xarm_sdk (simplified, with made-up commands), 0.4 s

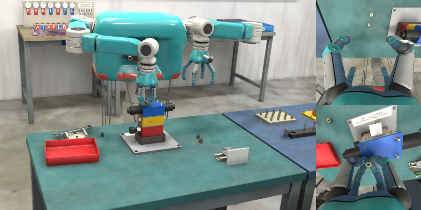R 509 -52 178, 0 -1 -100, 76 65 -1, 6, tips 0 -8 121, 10 0 122, 0 11 123, -11 0 123. L 421 183 244, -1 1 -100, 82 -57 -1, 103, tips 0 59 123, 58 0 123, 0 -58 123, -58 0 123. Base. Camera 1971 -357 707, -92 22 -34, 22 97 5
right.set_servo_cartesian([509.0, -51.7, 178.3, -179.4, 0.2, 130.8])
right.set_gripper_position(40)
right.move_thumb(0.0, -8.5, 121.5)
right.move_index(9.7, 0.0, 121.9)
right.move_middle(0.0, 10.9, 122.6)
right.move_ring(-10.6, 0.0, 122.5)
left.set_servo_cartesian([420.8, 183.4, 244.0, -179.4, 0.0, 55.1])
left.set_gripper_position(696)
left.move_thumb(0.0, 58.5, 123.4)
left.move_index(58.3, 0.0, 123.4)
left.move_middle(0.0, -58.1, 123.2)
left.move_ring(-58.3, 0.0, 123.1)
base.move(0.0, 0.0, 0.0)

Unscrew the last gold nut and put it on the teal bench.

right.set_servo_cartesian([510.3, -51.9, 181.5, -179.5, 0.1, 142.1])
right.set_gripper_position(67)
right.move_thumb(0.0, -11.4, 122.2)
right.move_index(12.6, 0.0, 122.5)
right.move_middle(0.0, 13.6, 123.1)
right.move_ring(-13.4, 0.0, 123.0)
left.set_servo_cartesian([421.3, 183.4, 243.8, -179.3, 0.0, 55.2])
left.set_gripper_position(698)
left.move_thumb(0.0, 58.1, 123.3)
left.move_index(58.1, 0.0, 123.3)
left.move_middle(0.0, -58.9, 123.7)
left.move_ring(-58.9, 0.0, 123.6)
base.move(0.1, 0.0, 0.0)
